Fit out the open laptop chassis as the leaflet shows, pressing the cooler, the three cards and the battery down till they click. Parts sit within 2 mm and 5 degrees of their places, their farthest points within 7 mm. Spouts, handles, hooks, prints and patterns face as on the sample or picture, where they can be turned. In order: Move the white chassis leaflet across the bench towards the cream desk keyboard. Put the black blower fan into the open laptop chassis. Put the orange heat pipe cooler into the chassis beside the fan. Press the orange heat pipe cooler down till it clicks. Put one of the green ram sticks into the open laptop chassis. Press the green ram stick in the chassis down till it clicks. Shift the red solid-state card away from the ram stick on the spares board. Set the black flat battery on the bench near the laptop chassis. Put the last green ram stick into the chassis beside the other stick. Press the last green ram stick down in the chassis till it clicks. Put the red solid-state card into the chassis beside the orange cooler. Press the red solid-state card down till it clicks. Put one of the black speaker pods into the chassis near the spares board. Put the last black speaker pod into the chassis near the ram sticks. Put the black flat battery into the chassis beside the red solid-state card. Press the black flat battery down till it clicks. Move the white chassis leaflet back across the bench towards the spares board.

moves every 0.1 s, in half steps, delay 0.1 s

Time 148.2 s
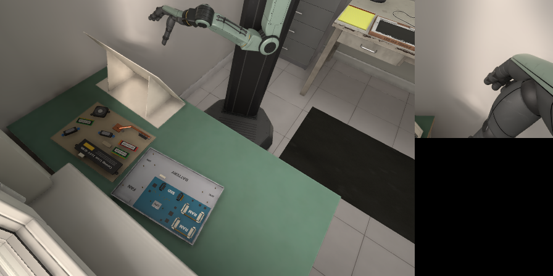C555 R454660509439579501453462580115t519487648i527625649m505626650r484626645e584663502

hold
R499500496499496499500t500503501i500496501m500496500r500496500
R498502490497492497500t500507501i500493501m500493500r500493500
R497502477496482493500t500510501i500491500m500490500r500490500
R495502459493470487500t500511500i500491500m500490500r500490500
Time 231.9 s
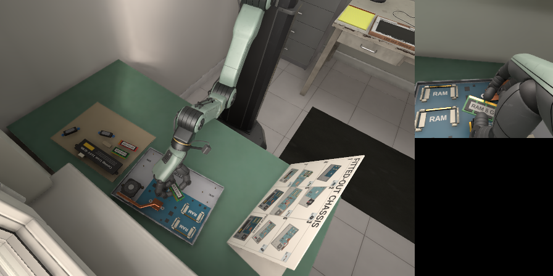C555 R492696318527591468421502439013t523533629i523578631m508554576r487552567e531683428

R555526446498458499500
R542532458499460497500
R526532473499468497500
R512528484499476497500
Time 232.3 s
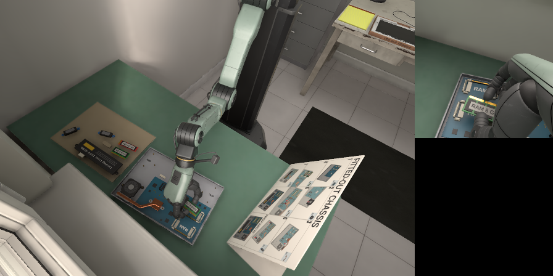C555 R503702309535591478442502418013t523533629i523578631m508554576r487552567e530680424

R503518493498486499500
R499510497500494500500
Ri501494498
R500500500t500503498i501496498
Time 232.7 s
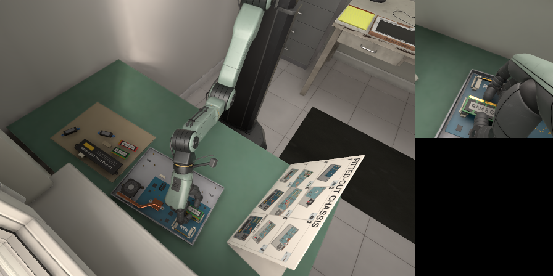C555 R504705308537591480449502414013t523533629i523578631m508554576r487552567e529679423

Rt500502499i501497499m500500502r500499502
Rm500499503r500499503
Rm500499503r500499503
R500502500498498499500m500500502
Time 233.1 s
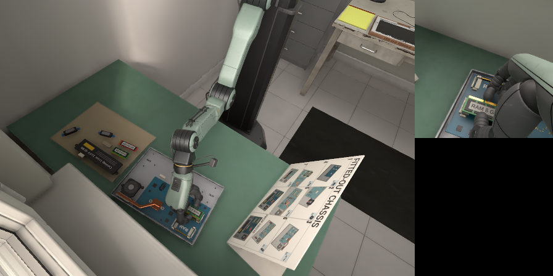C555 R504705308537591480448502414013t523533629i524578631m508553579r487551570e529679423

R499504497497498501500
R499506497
R500508500
R500508500
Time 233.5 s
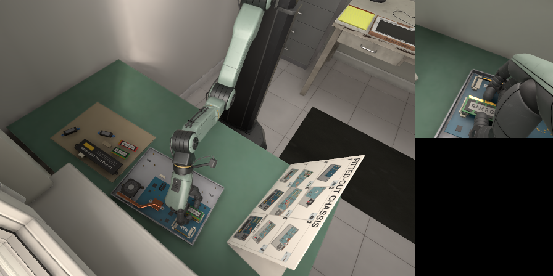C555 R504707308537591479449501414013t523533629i524578631m508553580r487550571e529679423

R500506500
R500504500
hold
hold
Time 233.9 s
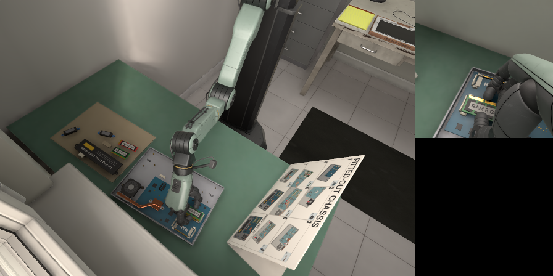C555 R504708308537591479449501414013t523533629i524578631m508553580r487550571e529679423

R500500500
hold
hold
Rt500501499i500498499
Rt499500500i500499500
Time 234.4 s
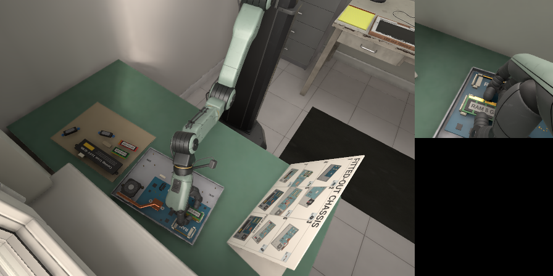C555 R504708308537591479449501414013t523533629i524578631m508553580r487550571e529679423

Rt500499500i500501500
hold
Rt500498500i500502500
Rt500499500i500502500m500499505r500499504
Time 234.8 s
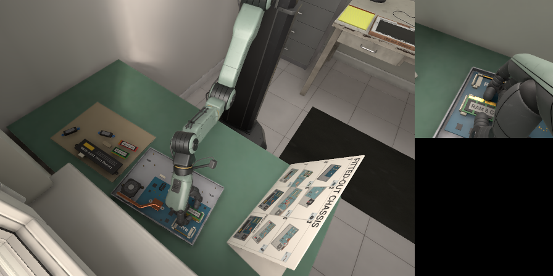C555 R504708308537591479449501414014t522532629i524579631m508553580r487550571e529679423

R500496500t500501500m500500507r500499506
R500490500t500501500m500500507r500499506
R499488497496500503500m500500505r500499505
R495488491490504506500i500500499
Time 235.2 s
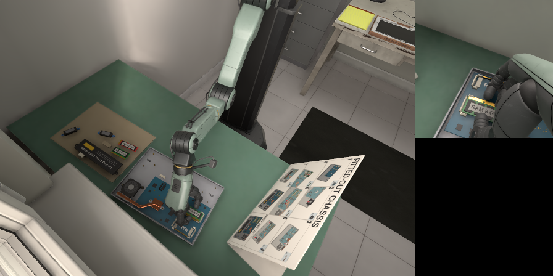C555 R503706308536591479449500414015t522532629i524580631m508553587r487549577e529679423

R492494485486508506500
R487498481485508508500
R488504483488506506500i499500500
R494510488
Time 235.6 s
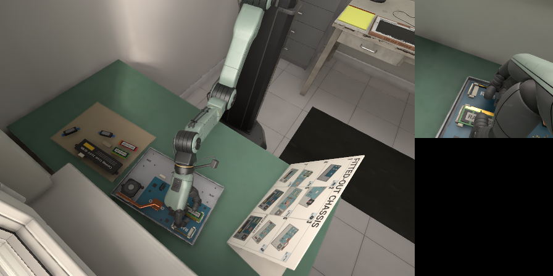C555 R501705304530590469445489417015t522532629i524580630m508552589r487548579e531681425

R499520493
R504530495499500502500
R506542496
R507550495
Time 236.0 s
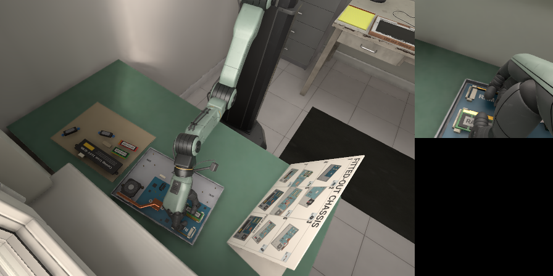C555 R501707303529590466445487418014t524534626i523580630m508552589r487548579e531681425

R506552492t497498503
R505550494t496496506
R505540498t495496507
R503524499t494495507
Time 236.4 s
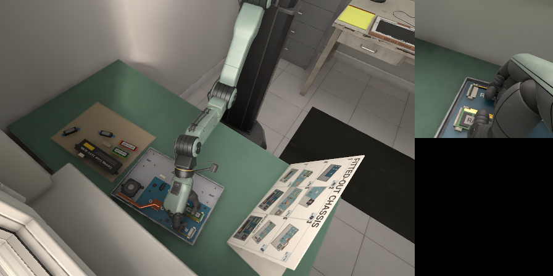C555 R501708302530589467445487418011t525536624i523580630m508552589r487548579e531680425

R500512500t493494507
R498500504t493493507
R503490517t494493505
R509482537t495493504
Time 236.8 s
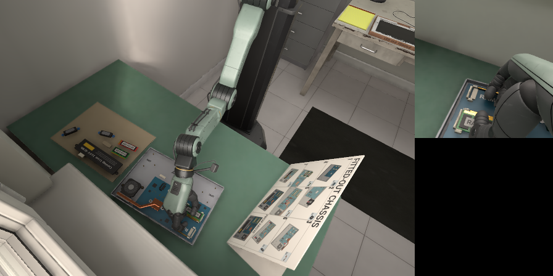C555 R501706302529590467445488418013t521534630i523580630m508552589r487548579e531681425

R511480545t498495501
R510482538t502501498
R507492523t504504496
hold
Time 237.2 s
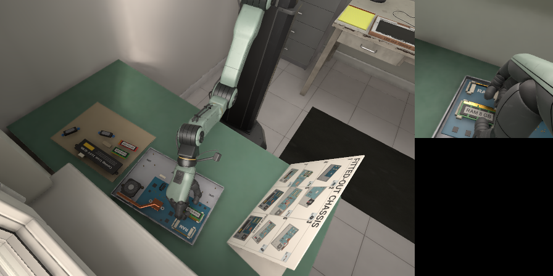C555 R503702311529590467445487418018t519529631i523580630m508552589r487548579e533685431

R499500502
hold
hold
R497492501502500501500t500502500i500497500
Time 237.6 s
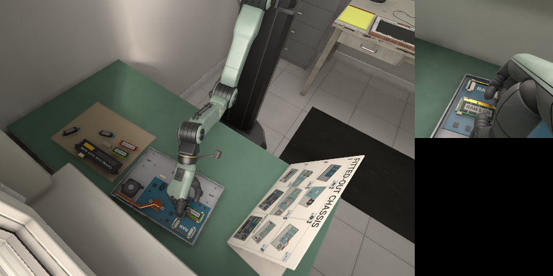C555 R503702312529590467445487418015t522532629i523580630m508552589r487548579e533685431

R493484505505500504500t500500499i500498499
R481478517506498510500t501505498i501494498m500500498r500500498
R467474531507498512500t500501500i500499500m500500501r500500501
R451476545511498514500t500501500i500498500m500500501r500500501
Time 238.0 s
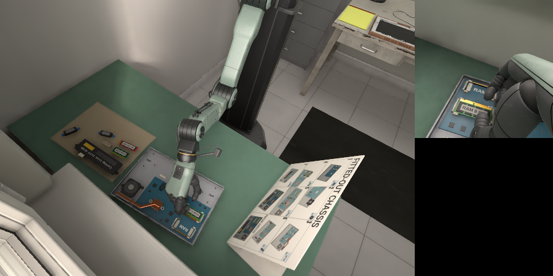C555 R499699315525592470446488417010t522535628i524576629m508552588r487548578e532684431

R439482557515496519500t501504499i501495499m500500497r500500498
R429488565516496521500t500500501i500501501m499500500r499500500
R424492570516498523500t500499501m500500501r500500501
R423494572516498523500i499504501
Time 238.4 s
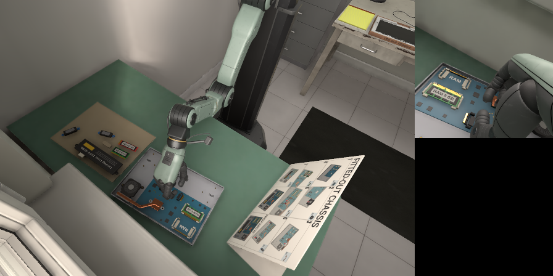C555 R485695328511597480449488414008t523536628i524575630m508552588r486548579e527685433

R424496570516496521500
R421498571518498522500
R421500571517498524500
R424500570516498523500
